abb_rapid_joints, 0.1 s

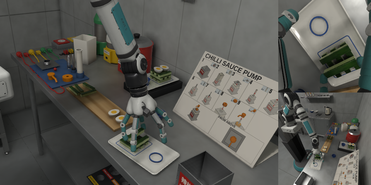R joints 25 48 106 -44 23 -76, 514 -289 79, 1 -31 -95, -2 95 -31, 135, tips 0 -77 148, 97 -32 141, 46 60 147, -46 60 147, -97 -31 140. Torso joints 815. Camera -75 -787 672, 64 60 -48, 70 -71 5
MoveAbsJ [25.2,48.4,106.3,-44.2,23.1,-75.8], vmax, fine, tool0;
g_MoveTo 135.4;
Set_thumb [0.0,-76.6,148.0];
Set_index [97.3,-31.8,140.9];
Set_middle [45.6,59.7,146.8];
Set_ring [-46.1,59.6,146.8];
Set_little [-97.5,-31.3,140.3];
Set_torso [815.4];

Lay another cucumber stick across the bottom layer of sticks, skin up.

MoveAbsJ [25.1,50.1,105.6,-45.6,22.7,-73.7], vmax, fine, tool0;
g_MoveTo 132.4;
Set_thumb [0.0,-76.7,147.9];
Set_index [97.2,-31.7,141.0];
Set_middle [42.6,59.5,147.7];
Set_ring [-43.4,58.8,147.2];
Set_little [-97.6,-31.3,140.2];
